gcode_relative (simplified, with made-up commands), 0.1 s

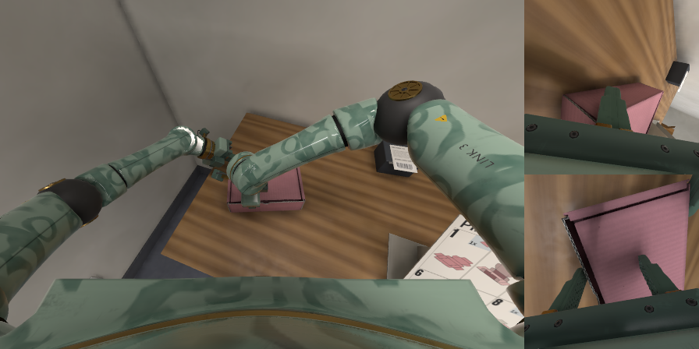R 397 31 888, 28 1 -96, 96 2 28, 76. L 538 82 864, 16 -72 -68, 1 -69 73, 0. Base. Head 0 57. Camera 111 0 1439, 54 0 -84, 0 -100 0

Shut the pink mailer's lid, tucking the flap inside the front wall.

T1 G91 G1 X-2.5 Y0.1 Z1.5 A0.0 B0.0 C0.0 S74.4
T2 G91 G1 X2.6 Y0.4 Z1.2
